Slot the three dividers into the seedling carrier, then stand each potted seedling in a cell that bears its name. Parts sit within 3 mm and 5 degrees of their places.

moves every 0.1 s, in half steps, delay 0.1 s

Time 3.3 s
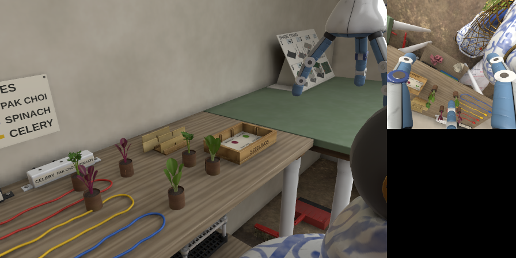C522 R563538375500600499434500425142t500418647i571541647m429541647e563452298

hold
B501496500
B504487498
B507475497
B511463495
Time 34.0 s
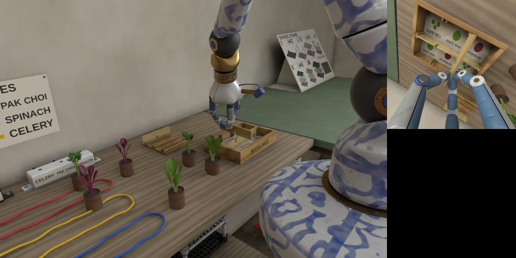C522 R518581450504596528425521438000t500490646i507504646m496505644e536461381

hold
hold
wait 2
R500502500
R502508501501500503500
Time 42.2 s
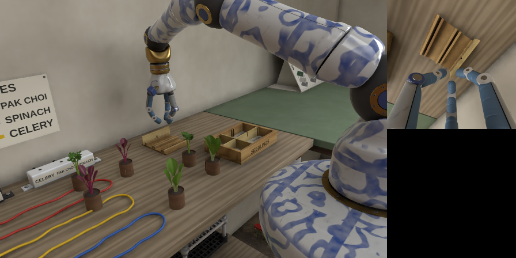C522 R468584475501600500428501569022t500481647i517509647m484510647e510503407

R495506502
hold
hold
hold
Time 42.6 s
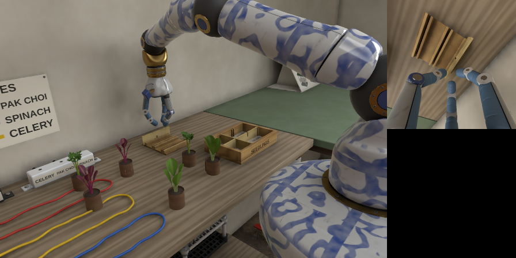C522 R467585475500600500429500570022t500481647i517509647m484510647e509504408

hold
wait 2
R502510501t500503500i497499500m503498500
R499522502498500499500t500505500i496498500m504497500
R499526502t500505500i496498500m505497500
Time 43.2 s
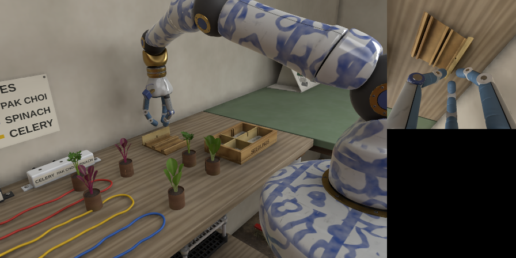C522 R467587475500600500429500570019t500482647i515509647m485509647e509505408

R500524500t500505500i496497500m505497500
R500514500t500505500i495497500m505497500
R500508500t500505500i495497500m505497500
R500504500t500499500i495497500m501499500
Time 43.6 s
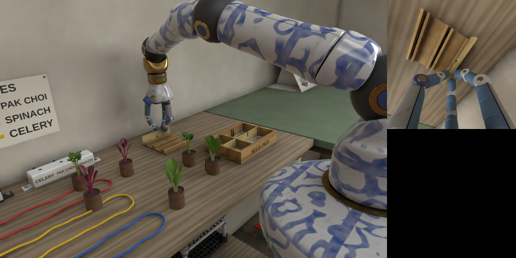C522 R467591475500600500429500570008t500488647i511506647m490506647e509507409

Rt500499499i495497499m500499499
Rt500502499m502498499
Rt500509497i492495495m509494495
Rt500515494i486491490m517490490
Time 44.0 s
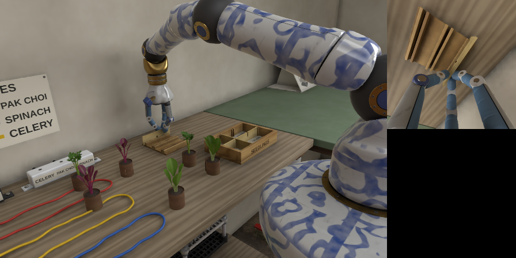C522 R467591475500600500429500570004t500488647i507505647m492505647e509507409

Rt500518490i481488485m521487485
hold
hold
R500488500
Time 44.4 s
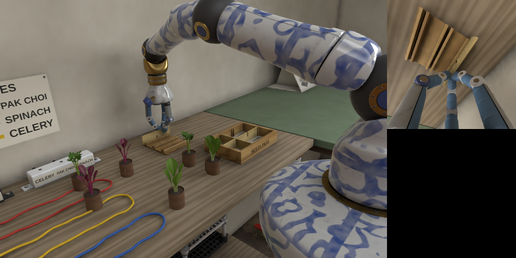C522 R467591475500600500429500570000t500490646i506504646m495504646e509507409

R503474499500502500500
R508458496499514497500e500484489
R517448496497528497500e500480487
R533452491498534495500e505466487
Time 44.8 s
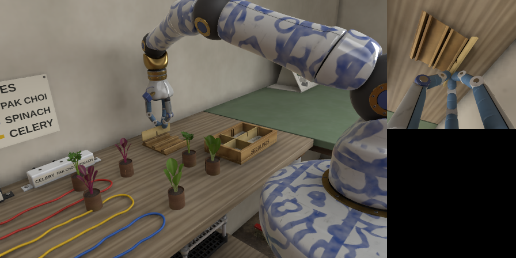C522 R468586475501600499432501573000t500490646i506504646m495504646e509505408

R545462487496536494500e509460482
R552472486496536494500
R558482483496536494500
R561488485495536496500
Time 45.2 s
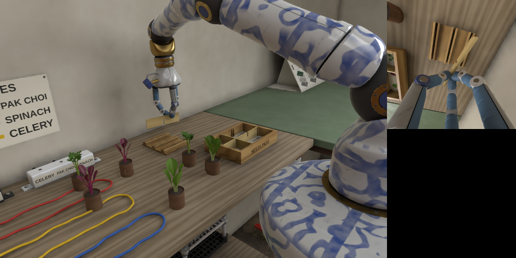C522 R477578473504600496454505589000t500490646i506504646m495504646e511497404

R560492482495536496500
R561496485493536495500
R561500485493536495500
R561502485495536496500
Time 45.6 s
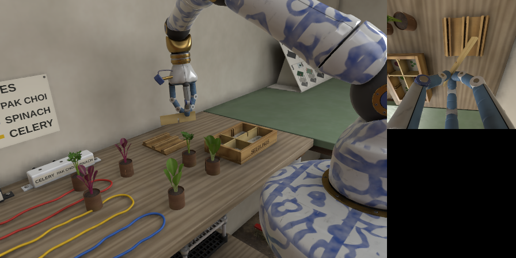C522 R490576469505600492480509598000t500490646i506504646m495504646e513489401

R560500482495534496500
R562500483493534497500
R563500485493536497500
R561500485494536498500e510486495
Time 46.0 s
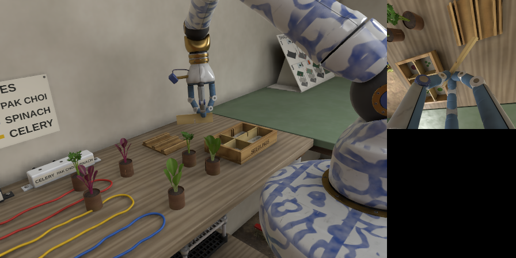C522 R505576464504599486510514599000t500490646i506504646m495504646e518483399

R560500482494536498500
R562500483493536497500
R564502483492536499500
R564502483494536500500
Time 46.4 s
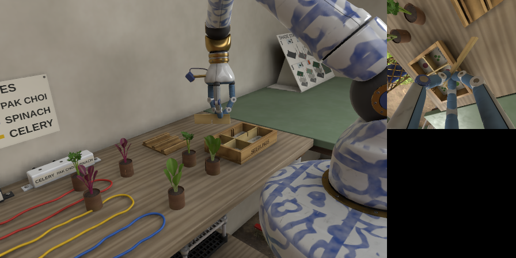C522 R517576461501598481533517593000t500490646i506504646m495504646e520480399

R562502483494536500500
R562504483494534500500
R561508485494534500500
R555510484496528500500
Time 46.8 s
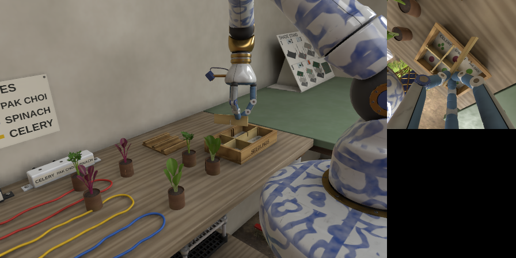C522 R532577457494597477560522577000t500490646i506504646m495504646e526477401

R547512488496520500500
R531512492497510501500
R514512497
Re493506502
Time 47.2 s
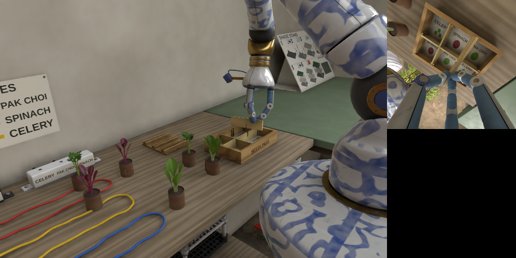C522 R540580454490596476569524568000t500490646i506504646m495504646e529476403

R500502500501500498500
hold
hold
hold
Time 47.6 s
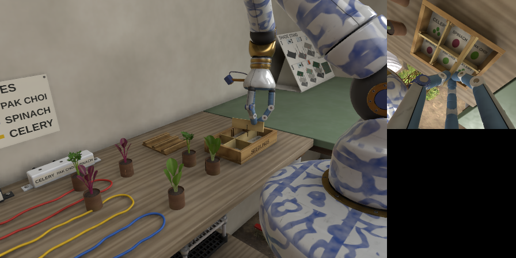C522 R541580454490597476569524569000t500490646i506504646m495504646e527477402

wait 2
R500502500
R500506500
R501510498500502500500
R501510498
R500510500
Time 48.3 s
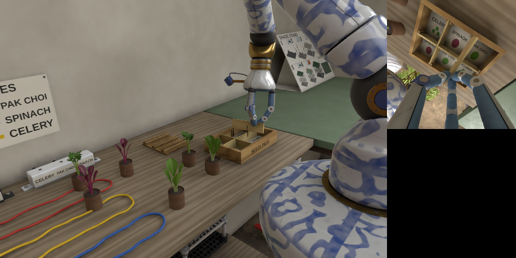C522 R541582454490597476569524568000t500490646i506504646m495504646e527478403

R499508502
R499506502503502503500
R503506499504508506500
R503506497506510507500
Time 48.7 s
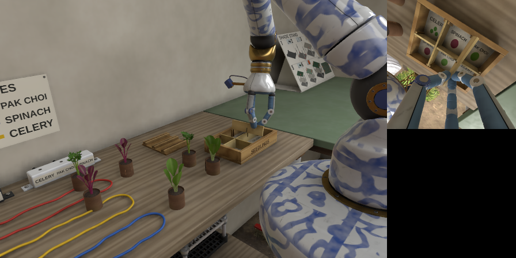C522 R540583454489597477570524568000t500490646i505504646m495504646e527478404

R503504499
R503502499503498503500
R502504501503494503500
R503504503502490501500
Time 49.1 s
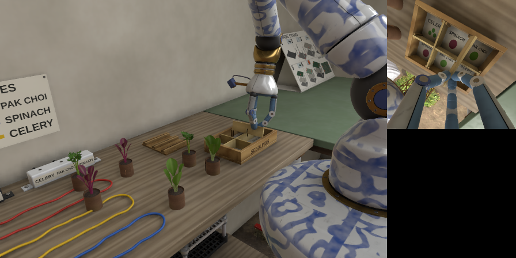C522 R541584454485597481571524566000t500490646i506504646m495504646e529476403

R503504503500490500500
R503504503502490501500
R500504500508494496500
R497506497514498490500
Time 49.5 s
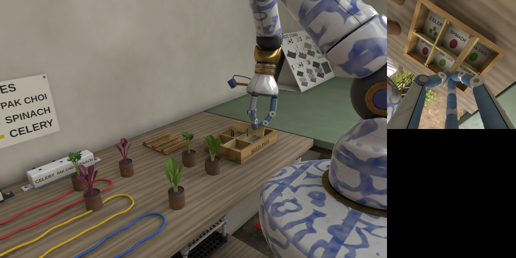C522 R541585455485597481566524571000t500490646i506504646m495504646e530476404

R493506491518502487500
R491506490518506486500
R492506493516506487500
R495502496509502493500
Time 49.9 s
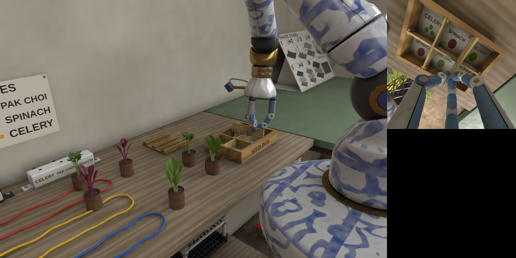C522 R540586453495600494569508572000t500490646i506504646m495504646e525473395

R498500499503500497500
hold
hold
R500502500
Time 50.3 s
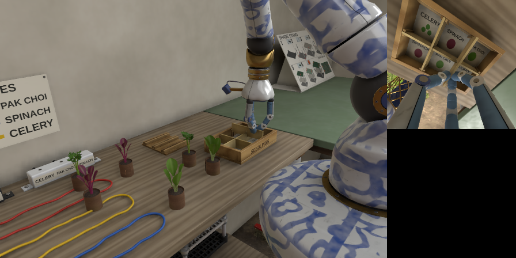C522 R540586453497600497570505572000t500490646i506504646m495504646e525473394

R500506500
R500508500501500498500
R501504498
hold
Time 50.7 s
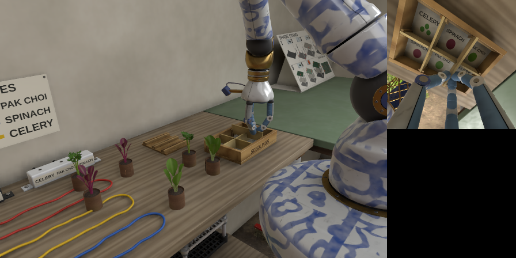C522 R540588453498600497569504572000t500490646i506504646m495504646e524474394

R503500497
hold
R501502498
R500504500
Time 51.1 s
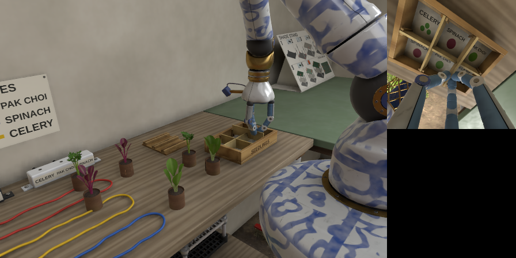C522 R540588453498600497569504572000t500490646i506504646m495504646e524473394

R499506502
R497508501
R499510502
R500512500
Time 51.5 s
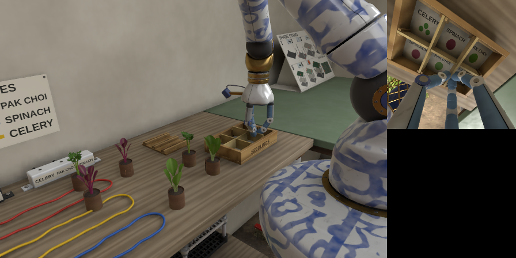C522 R540589453498600497569504572000t500490646i506504646m495504646e524474395

R500510500
R500506500
R500504500
hold
R500504500
hold
Rt500508496i490494494m510494494
R500502500t500499500i499500500m501500500
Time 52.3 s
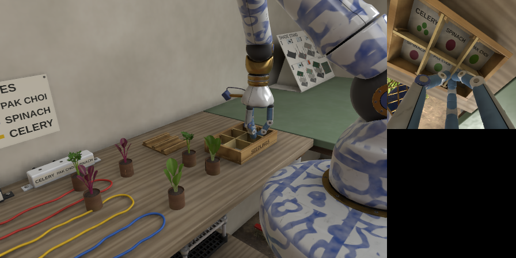C522 R540591453498600497570504572001t500489646i506505646m495505646e524475396

Ri501500500m499500500
R500500500t500499500i501500500m499500500
R500496500t500499499i501500499m498500499
R500492500t500498499i502501499m498501499
R500484500t500491500i509504500m491505500
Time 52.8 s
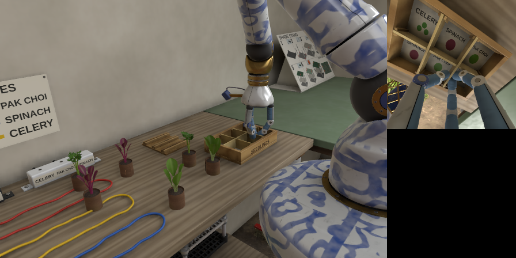C522 R540590453498600497569504572006t500487646i508506646m492506646e524475395

R500476500t500486500i515508500m485508500e500492487
R498460499t500483501i517509501m483509501e502486477
R493438495t500485500i516508500m484508500e509474465
R473428488t500492500i510505500m490505500e508468450
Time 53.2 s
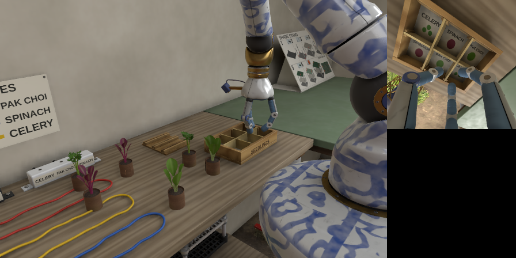C522 R539581453498600497569504572043t500468647i525515646m475515646e525471390

R443434476e501472441
R419450465500498500500e492480437
R408468461
R402480459
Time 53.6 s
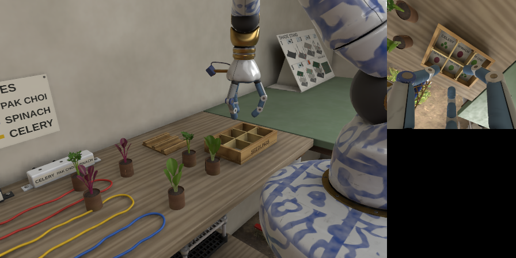C522 R526570447498600498569503572053t500465647i530517646m470517646e525467380

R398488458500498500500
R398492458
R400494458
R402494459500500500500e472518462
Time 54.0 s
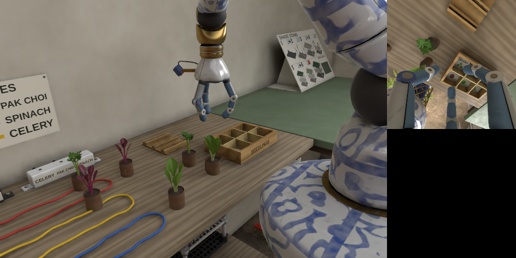C522 R502568437498600498568503573053t500465647i530517646m470517646e519467368

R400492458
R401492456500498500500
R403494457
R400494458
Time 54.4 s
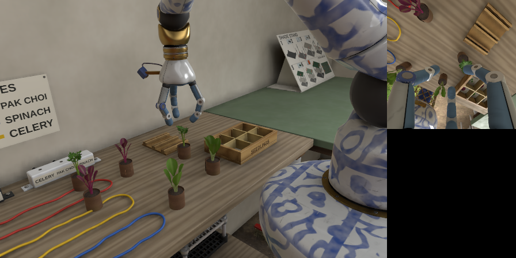C522 R480566428499600499568501574053t500465647i530517646m470517646e513472361

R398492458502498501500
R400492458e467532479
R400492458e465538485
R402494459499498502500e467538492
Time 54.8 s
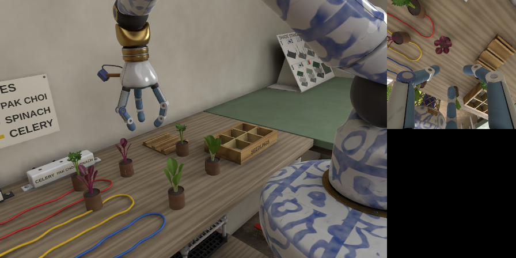C522 R461565420500600500567500574053t500465647i530517646m470517646e508477357

R402494459
R400494458
R401498461
R413502465502498501500
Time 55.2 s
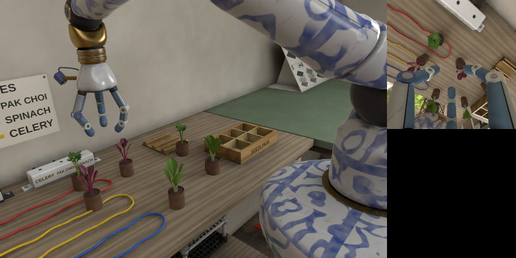C522 R439564411500600499566500575053t500465647i530517646m470517646e500487357

R430506471
R450510479
R470514489
R484512496
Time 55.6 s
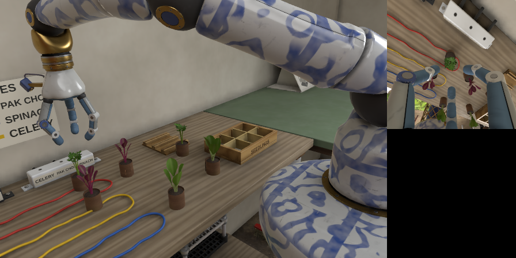C522 R425566405500600501566499575053t500465647i530517646m470517646e494498361

R494508498
R498504499
hold
hold
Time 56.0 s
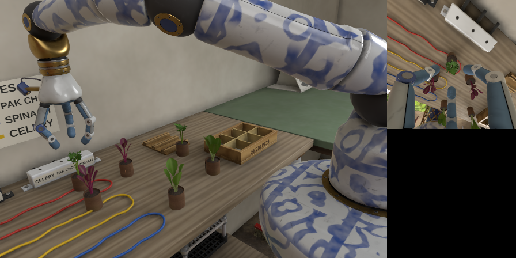C522 R424567405500600500566500575053t500465647i530517646m470517646e493499362

hold
R497510503
R492524504
R495546502
R497564501498500499500
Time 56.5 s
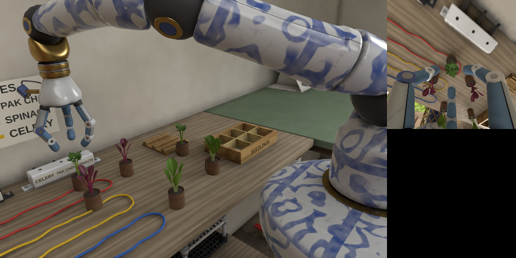C522 R423570405500600500566500575053t500465647i530517646m470517646e492501362

R500572500e489532494
R500574500e488534491
R500560500
R500540500
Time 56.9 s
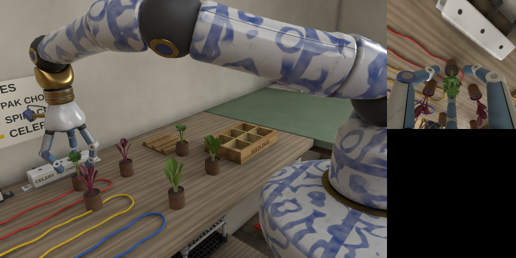C522 R423586405500600499566500575053t500465647i530517646m470517646e490509362

R500522500
R500510500
hold
hold
